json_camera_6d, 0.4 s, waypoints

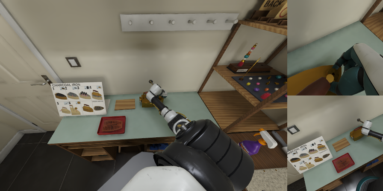R 158 10 923, -10 54 84, 88 -35 33, 13, tips 17 28 124, 15 66 126, 7 45 63, -10 43 56, -22 41 51. Base. Camera 761, 0 -70 -72
{"arm": {"position": [0.158, 0.010, 0.923], "rotation": [-0.471, -0.766, 0.438, 0.877, -0.352, 0.328], "gripper": 0.013, "thumb": [0.017, 0.028, 0.124], "index": [0.015, 0.066, 0.126], "middle": [0.007, 0.045, 0.063], "ring": [-0.010, 0.043, 0.056], "little": [-0.022, 0.041, 0.051]}, "base": [0.000, 0.000, 0.000]}

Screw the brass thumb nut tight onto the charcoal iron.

{"arm": {"position": [0.161, 0.010, 0.924], "rotation": [-0.950, -0.304, 0.072, 0.272, -0.691, 0.670], "gripper": 0.018, "thumb": [0.016, 0.024, 0.124], "index": [0.015, 0.068, 0.126], "middle": [0.007, 0.044, 0.067], "ring": [-0.010, 0.042, 0.058], "little": [-0.022, 0.041, 0.053]}, "base": [0.000, 0.000, 0.000]}
